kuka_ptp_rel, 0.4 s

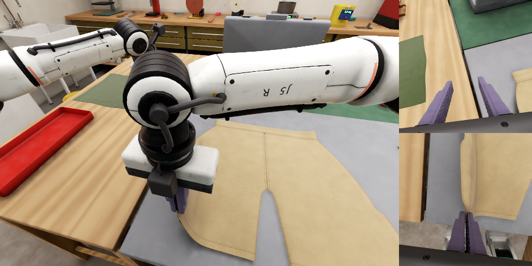R joints 103 2 -89 106 -77 87 112, 302 65 979, 0 1 -100, -14 -99 -1, 4. L joints 95 31 -90 71 75 -60 30, 720 167 1010, 59 -15 -79, -25 -97 0, 54. Torso joints 348. Base. Head 6 43. Camera 153 8 1322, 73 7 -68, 10 -100 0

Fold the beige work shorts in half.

R: PTP_REL {A1 2.14, A2 9.68, A3 3.16, A4 7.88, A5 3.65, A6 2.72, A7 -1.02}
R: GRIP(0.0)
L: PTP_REL {A1 -2.67, A2 -6.25, A3 -2.53, A4 0.84, A5 -6.25, A6 3.04, A7 9.37}
SET_torso({t1 1.6})
